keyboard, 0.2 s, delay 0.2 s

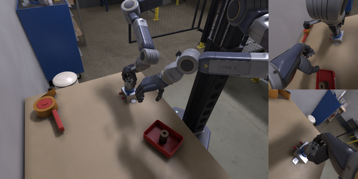R -21 590 703, 0 100 0, -68 0 73, 47, tips 17 17 124, 20 80 125, 3 78 125, -12 72 121, -28 74 109. L 68 498 497, 0 100 0, 97 1 -26, 47, tips 15 -16 124, 21 -78 125, 4 -78 125, -12 -79 122, -28 -81 109. Base. Camera 1471, 0 67 74, 100 -1 0

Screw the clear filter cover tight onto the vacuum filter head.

R> a1 q3 z7 thumb 1 -3 0 index 1 3 0 middle 0 4 0 ring 0 3 0 little 0 3 0
